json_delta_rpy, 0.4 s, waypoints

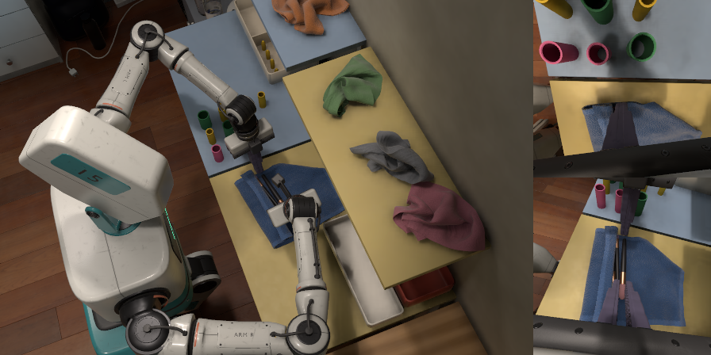R 435 55 81, -2 50 -87, 100 9 3, 12. L 410 218 38, 3 -14 -99, 99 17 0, 0. Base. Camera 267 -600 1515, 9 46 -88, 93 -35 -9

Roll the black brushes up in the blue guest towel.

{"right": {"position": {"x": -29.4, "y": 14.6, "z": -17.8}, "rotation": {"roll": -0.2, "pitch": 1.9, "yaw": 2.7}, "grip": 0.00}, "left": {"position": {"x": -16.7, "y": -30.4, "z": 17.9}, "rotation": {"roll": 0.0, "pitch": 0.0, "yaw": -1.8}}, "base": {"forward": 0.2, "left": 0.0, "turn_left": 0.0}}
